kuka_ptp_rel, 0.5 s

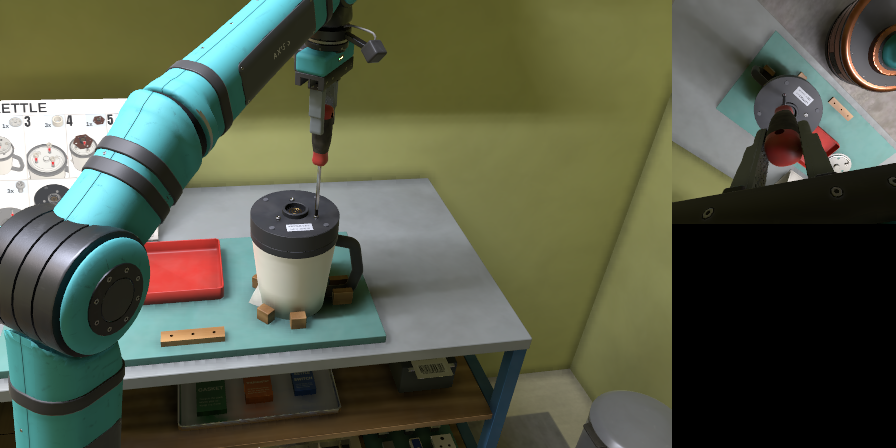R joints 61 4 70 0 105 -93, 350 -534 395, 0 -1 -100, -52 85 0, 31. Base. Camera -412 10 811, 67 -51 -54, -57 -82 7

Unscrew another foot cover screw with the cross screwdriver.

PTP_REL {A1 -0.04, A2 0.08, A3 -0.11, A4 0.10, A5 0.01, A6 -38.17}
GRIP(21.7)
